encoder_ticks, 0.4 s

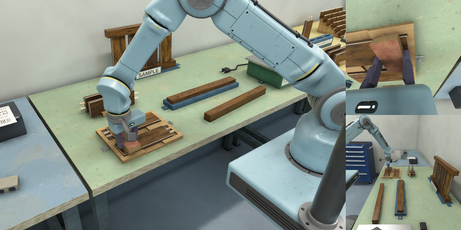R joints -47 50 -3 97 -6 39 27, 451 379 38, 0 -1 -100, -6 100 -1, 41. Torso joints 536. Base. Camera -206 688 592, 67 -51 -53, -59 -81 2
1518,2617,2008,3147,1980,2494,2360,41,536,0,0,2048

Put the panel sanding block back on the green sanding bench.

1510,2646,2007,3046,1959,2576,2346,31,536,0,0,2048
